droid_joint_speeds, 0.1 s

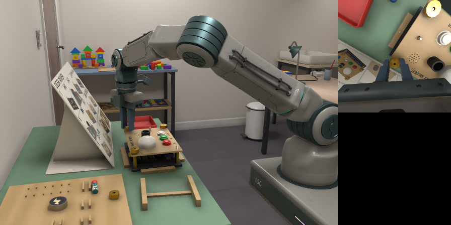R joints -2 55 -68 86 52 74 73, 519 -337 76, 0 0 -100, -58 81 0, 23. Torso joints 435. Base. Camera 640 666 423, -25 -93 -29, -97 26 0

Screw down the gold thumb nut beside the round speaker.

[-0.13, 0.27, -0.42, 0.03, 0.37, 0.26, 2.00, 1.00, -0.002, 0.000, 0.000, 0.00]
